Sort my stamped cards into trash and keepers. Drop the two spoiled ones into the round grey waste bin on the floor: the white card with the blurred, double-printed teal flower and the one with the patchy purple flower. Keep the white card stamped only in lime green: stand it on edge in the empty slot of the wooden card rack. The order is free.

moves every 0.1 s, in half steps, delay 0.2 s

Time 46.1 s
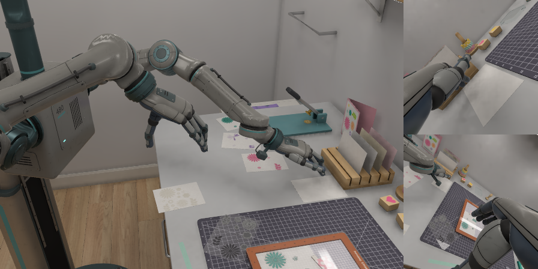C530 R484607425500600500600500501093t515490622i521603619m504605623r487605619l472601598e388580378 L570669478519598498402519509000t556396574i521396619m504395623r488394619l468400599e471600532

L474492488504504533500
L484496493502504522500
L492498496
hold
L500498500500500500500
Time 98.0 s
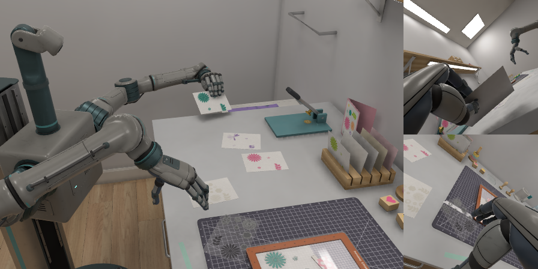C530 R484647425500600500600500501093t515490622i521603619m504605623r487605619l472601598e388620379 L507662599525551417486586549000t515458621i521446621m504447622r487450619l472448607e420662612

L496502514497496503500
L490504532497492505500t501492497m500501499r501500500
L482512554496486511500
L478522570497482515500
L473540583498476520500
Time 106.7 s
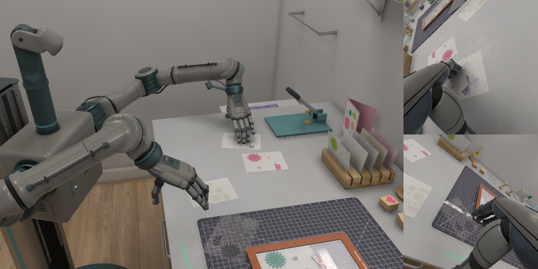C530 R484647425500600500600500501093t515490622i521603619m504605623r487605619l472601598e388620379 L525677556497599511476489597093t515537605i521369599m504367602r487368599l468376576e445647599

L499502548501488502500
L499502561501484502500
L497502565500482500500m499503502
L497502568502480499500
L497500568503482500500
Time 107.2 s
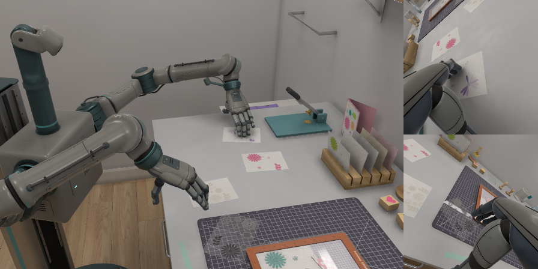C530 R484647425500600500600500501093t515490622i521603619m504605623r487605619l472601598e388620379 L524677568496599510466489594093t515537605i521369599m505367602r487368599l468376576e441648602

L498500567501482502500
L498502567501482502500m499503502
L498502567503482500500
L498500567503480500500m499503502
L500500562501482502500
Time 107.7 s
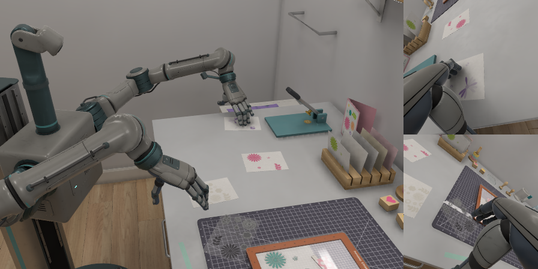C530 R484647425500600500600500501093t515490622i521603619m504605623r487605619l472601598e388620379 L523677586494599509451489586093t515537605i521369599m504368603r487368599l468376576e435649606

L500502560500484500500
L500502550502486499500
L500500537503488500500
L500500521
L501502507501498502500
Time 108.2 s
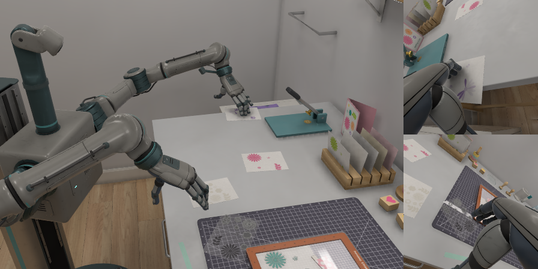C530 R484647425500600500600500501093t515490622i521603619m504605623r487605619l472601598e388620379 L523677602493599508438489578093t515537605i521369599m504369603r487368599l468376576e433650607

L501502502
Lm500501501
hold
L500496500499500498500t500491507i500512511m500512511r500512511l503509512
L501486502493500495500t500489510
L501482502489500491500t500488509i500513510m500513510r500512510l503509511
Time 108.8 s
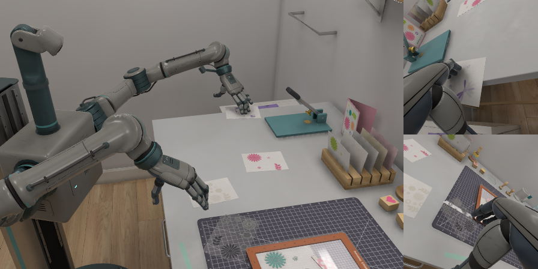C530 R484647425500600500600500501093t515490622i521603619m504605623r487605619l472602598e388620379 L523677603494599508436490576093t515536606i521371601m504370605r487369601l468377578e432650608

L503486500485500489500t500490506i500514510m500514509r500513509l502511510
L504492499484500487500t500489505i500513509m500513508r500512508l501511509
L506498501483500486500t500491504i500513507m500512507r500512507l500511509
L506502501482500484500i500516506m500512504r500512505l500510507
L506502501479498484500t500497501i500513504m500512502r500512503l500509506
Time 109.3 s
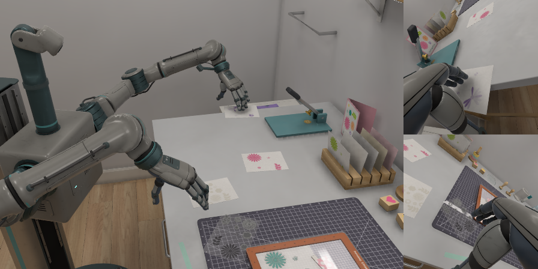C530 R484647425500600500600500501093t515490622i521603619m504605623r487605619l472601598e388620379 L524674603503600496436505577093t515520617i521391617m504390620r487388616l472393595e430651609

L506502501477500482500t500497501m500510501r500510501l501509505
L507504499479500481500t500493502m500512500r500512500l500509504
L507506499477500482500t500490503m500512500r500511500l500509504
L507506499476500481500t500489502i500512502m500511500r500511500l500509503
L507506502476500481500t500491501i500521502m500512500r500511500l501508503
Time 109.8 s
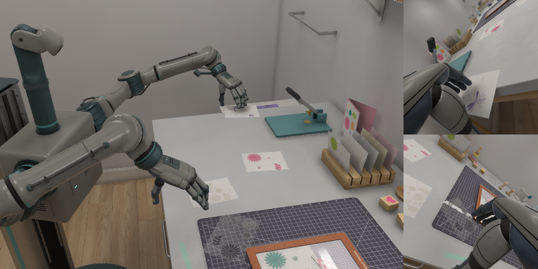C530 R484647425500600500600500501093t515490622i521603619m504605623r487605619l472601598e388620379 L526674602520595476439531573089t515511621i521406621m504407623r487406620l472407603e425654611

L506508501476500481500t500489500i500519501m500512500r500511500l501509502
L506508501476500481500t500490500i500510500m500512500r500511500l500507502
L506510501477500482500t500490500i500506500m500513500r500512500l500509502
L504508502477498482500t500489500i500513500m500513500r500512500l500508501
L503508500477498482500t500487500i500511500m500508500r500513500l500512501
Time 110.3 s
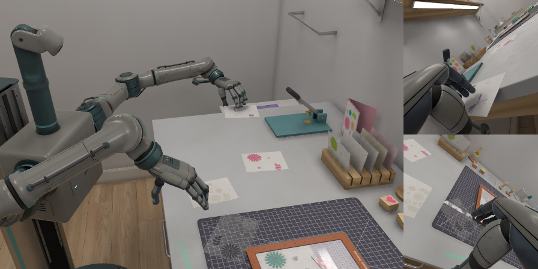C530 R484647425500600500600500501093t515490622i521603619m504605623r487605619l472601598e388620379 L528676602536582456447557563054t515495622i521426623m504426623r488423620l472420607e422656612

L500508500480500483500t500487499i500509499m500506499r500506500l500512500
L498508501482500484500t500488499r500505500l500506500
L500506503481500487500t500488500m500502500l500504500
L500504503484500487500t500488500
L500504500485500489500t500495499i500502500m500502500
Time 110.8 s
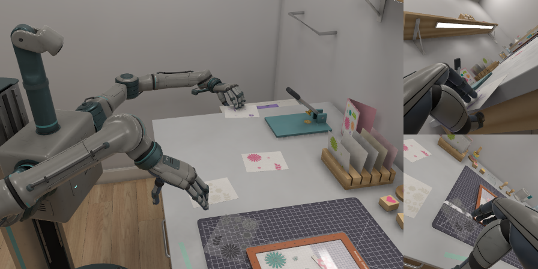C530 R484647425500600500600500501093t515490622i521603619m504605623r487605619l472601598e388620379 L529677601549565442458576550024t515477622i521438622m504437622r488436620l472434608e421658612

L497504500487500490500t502483493i499510497m500506498
L500502500491500492500t500495498i500499500m500502499
L500500500t501485496i500504499m500503499
Lt502484494i500507498m500504499r500505500l500505500
Lt502484493m500504498r500500499l501500500
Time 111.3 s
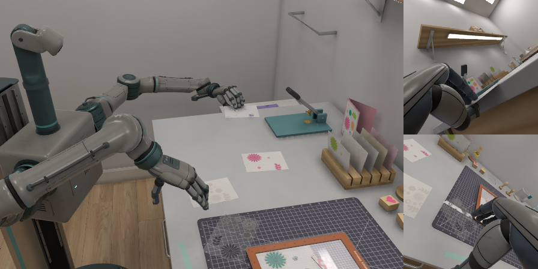C530 R484647425500600500600500501093t515490622i521603619m504605623r487605619l472601598e388620379 L529677601554553435466585541005t516462619i521442622m504441622r488438620l472436608e422658612

Lt501490496m500506498r500506500l501506500
Lt500495498i500505498m500505498
L500498500t500496499i500505499m500504499
L500496500500500500500i500504499l500502500
L500494500r500503499
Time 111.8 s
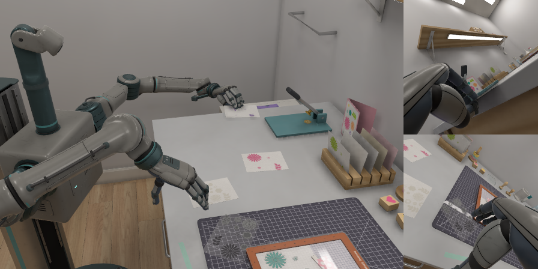C530 R484647425500600500600500501093t515490622i521603619m504605623r487605619l472602598e388620379 L529677601554553435466585541001t516458619i521443621m504442622r487443620l473442608e421658612

L501490502t500493498i500505499m500504499l500502500
L500486503l500503500
L497478503499500498500m500504500r500501500
L495464507t501492498r500502499l500502500
L494456508497500500500
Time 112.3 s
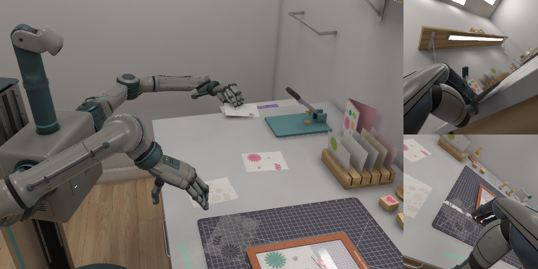C530 R484647425500600500600500501093t515490622i521603619m504605623r487605619l472601598e388620379 L529674602555553435466585541000t516458620i521444621m504444622r487445619l473445607e421658612

L494454508496500498500i499505499m501504499l500502500
L495460507t500492497i499506498m501505498
L498470504499500498500
L498484501
hold
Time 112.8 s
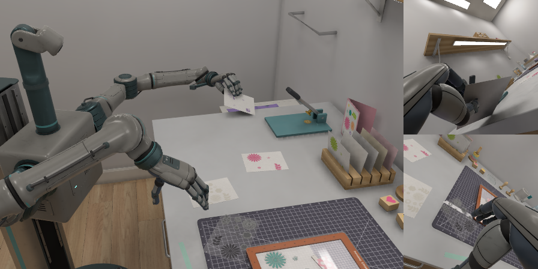C530 R484647425500600500600500501093t515490622i521603619m504605623r487605619l472601598e388620379 L528663604555551434467586539000t516456620i521444621m504446623r487447619l472447607e419658613

hold
L500500500
hold
L498496504
L493492511i500505499r500499500l500501500
L481490524501498502500
L468490540504496505500t501494498
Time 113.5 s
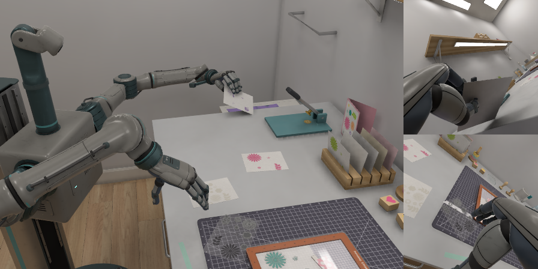C530 R484647425500600500600500501093t515490622i521603619m504605623r487605619l472602598e388620379 L527661605555550434468586539000t516456620i521444621m504446623r487447619l472447607e419658613

L456498553509492508500
L442510564513486513500
L433528569516482516500
L431548568517480517500
L433568561517480520500
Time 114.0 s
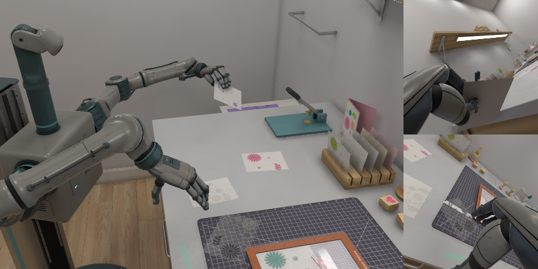C530 R484647425500600500600500501093t515490622i521603619m504605623r487605619l472601598e388620379 L515662618556559443458580542000t516456620i521444621m504446623r487446619l472448607e411661614

L437582550515482518500
L444590539514484517500
L449600532510484518500e451502494
L457604523508486516500
L462610516508486516500
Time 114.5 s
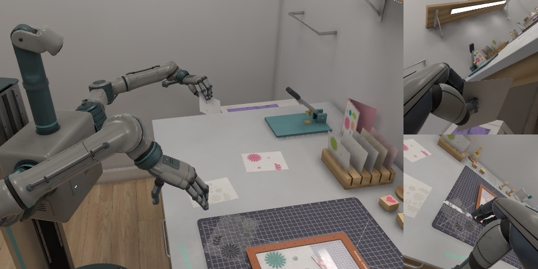C530 R484647425500600500600500501093t515490622i521603619m504605623r487605619l472601598e388620379 L498684633553576462437565542000t516456620i521444621m504446623r487446619l472448607e393665614

L465612511507486515500
L470614507504488515500
L473616505504488515500
L476616502506488516500t501493497i500504499r500499500
L477616498506488516500
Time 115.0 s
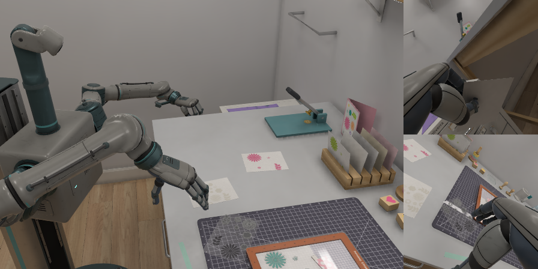C530 R484647425500600500600500501093t515490622i521603619m504605623r487605619l472601598e388620379 L489715637546585473424553537000t516456620i521444621m504446623r487446619l472448607e385667612

L480616498504490515500
L482616500504490515500
L484616500507488515500
L487616500508488516500
L487616503508488519500
